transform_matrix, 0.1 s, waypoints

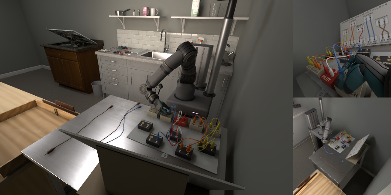R 371 5 155, -23 85 -47, 97 26 0, 1, tips 15 29 89, 15 47 91, 5 38 53. Base. Camera 1025 187 621, -78 -40 -49, -47 88 1
matrix: -0.124 0.966 -0.226 0.371 0.450 0.258 0.855 0.005 0.884 0.005 -0.467 0.155; gripper: 0.001; thumb: 0.015 0.029 0.089; index: 0.015 0.047 0.091; middle: 0.005 0.038 0.053
base: 0.000 0.000 0.000

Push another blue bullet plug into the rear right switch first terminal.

matrix: -0.143 0.966 -0.215 0.371 0.535 0.258 0.804 0.004 0.833 0.000 -0.554 0.150; gripper: 0.000; thumb: 0.017 0.042 0.083; index: 0.018 0.034 0.083
base: 0.000 0.001 0.000
